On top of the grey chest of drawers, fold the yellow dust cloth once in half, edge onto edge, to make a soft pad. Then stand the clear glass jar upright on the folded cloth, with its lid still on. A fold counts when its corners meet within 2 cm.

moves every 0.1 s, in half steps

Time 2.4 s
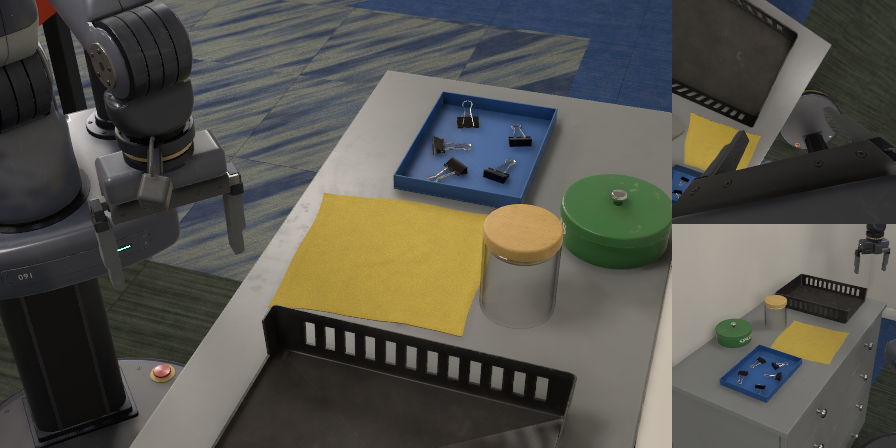C537 R454655449500600500409500459110e406559508

R498500500500500500460
R505510515500492500460
R516524538500478500460
R528540563500464500460
R536554584500454500460
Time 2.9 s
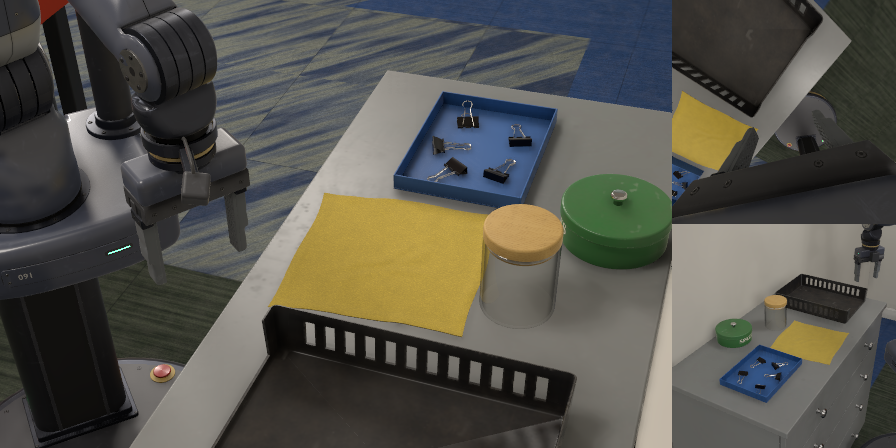C537 R458662459500600500418500442075e407559510

R539562592500448500460
R539564592500446498460
R538570586500446498460
R534580582502446500461
R529590569502452500500
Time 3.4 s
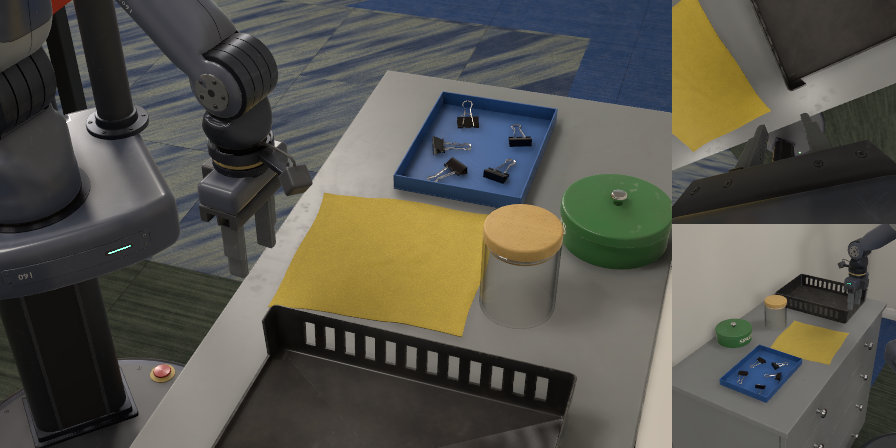C537 R469682483499600500457500410044e417561512

R525600555500458498500
R516590538500470498500
R506564523
R501538510
R500520504
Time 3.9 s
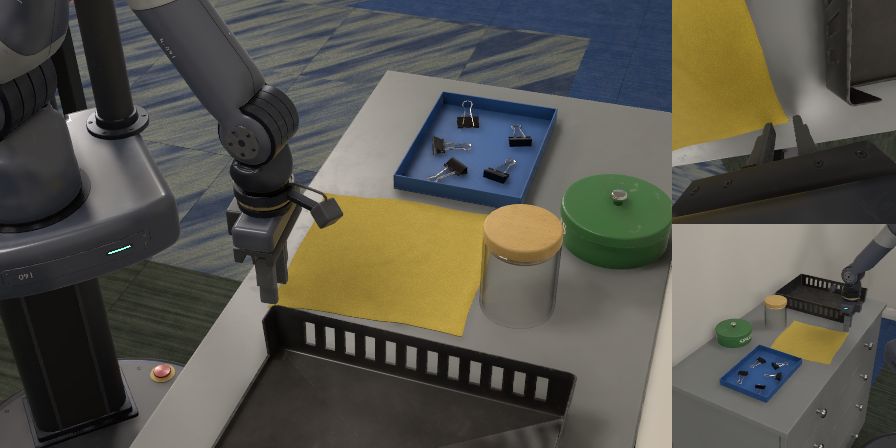C537 R472700490500600500473500404028e433569509

R500510502
hold
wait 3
R498498500
R496496500
hold
